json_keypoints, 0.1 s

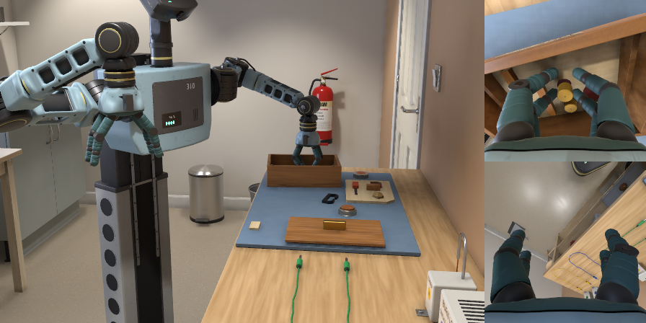R 363 -404 1134, 0 0 -100, 36 93 0, 112, tips 19 -66 131, 19 66 131, -19 66 131, -19 -66 131. L 202 538 875, 0 0 -100, 94 34 0, 19, tips 19 18 131, 19 -18 131, -19 -18 131, -19 18 131. Base. Camera 1220 -1093 1393, -61 75 -25, 78 63 -1
{"right": {"points": [363.4, -403.9, 1254.4, 339.4, -465.6, 1134.6, 387.1, -342.9, 1134.2], "thumb": [18.6, -65.9, 131.2], "index": [18.6, 65.7, 131.2], "middle": [-18.6, 65.7, 131.2], "ring": [-18.6, -65.7, 131.2]}, "left": {"points": [201.8, 538.1, 995.2, 220.2, 544.8, 875.2, 183.3, 531.5, 875.2], "thumb": [18.7, 17.8, 131.2], "index": [18.6, -17.6, 131.3], "middle": [-18.6, -18.4, 131.3], "ring": [-18.6, 18.3, 131.0]}, "base": [0.0, 0.0, 0.000]}

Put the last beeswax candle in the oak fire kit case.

{"right": {"points": [363.5, -404.0, 1254.4, 339.5, -465.5, 1134.5, 387.2, -342.8, 1134.3]}, "left": {"points": [201.1, 538.0, 986.9, 219.7, 544.8, 866.9, 182.4, 531.4, 866.9], "thumb": [18.7, 17.8, 131.5], "index": [18.6, -17.9, 131.3], "middle": [-18.6, -7.6, 128.3], "ring": [-18.6, 7.5, 127.4]}}
